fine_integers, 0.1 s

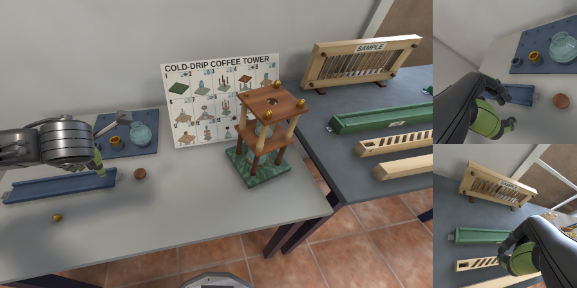R 521 -481 1094, -1 0 -100, 94 -35 -1, 0, tips 15 41 123, 18 52 125, 7 44 68, -10 41 61, -22 40 55. L 381 313 879, 2 2 -100, -62 -78 -3, 27, tips 15 -26 124, 24 -68 125, 7 -68 125, -10 -40 66, -21 -39 60. Base. Camera 100 1 1303, 66 2 -75, 2 -100 0
52138,-48090,109376,-25730,-17940,137,0,1454,4107,12296,1791,5231,12543,652,4375,6824,-989,4124,6078,-2153,3991,5540,38051,31255,87889,-29360,10285,-217,2742,1471,-2570,12422,2390,-6778,12528,670,-6847,12533,-990,-4001,6581,-2120,-3896,5955,0,0,0

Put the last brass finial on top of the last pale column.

52145,-48090,109371,-25721,-17934,146,0,1541,4401,12198,1773,5011,12468,651,4376,6857,-999,4158,6120,-2121,3994,5542,36454,34589,86309,-30100,7816,-160,2750,1467,-2501,12423,2387,-6783,12526,658,-6873,12532,-998,-4012,6561,-2136,-3953,5931,1,2,1
